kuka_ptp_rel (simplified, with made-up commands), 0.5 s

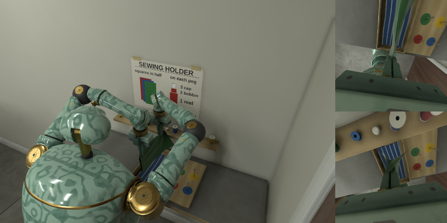R joints 124 17 -101 79 -105 110 -150, 552 -68 1023, 0 -1 -100, -9 -100 1, 2. L joints 137 2 -101 102 150 -90 114, 375 -56 1025, 0 0 -100, -7 -100 0, 2. Torso joints 238. Base. Camera -281 -480 1749, 77 34 -53, 41 -91 1

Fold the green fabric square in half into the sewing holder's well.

R: PTP_REL {A1 0.00, A2 -0.16, A3 -0.02, A4 -0.16, A5 0.00, A6 0.04, A7 -0.03}
R: GRIP(1.1)
L: PTP_REL {A1 -0.02, A2 0.16, A3 0.00, A4 0.12, A5 -0.05, A6 0.03, A7 -0.03}
L: GRIP(1.1)
SET_base({forward -5.7, left 2.7, turn_left 5.00})
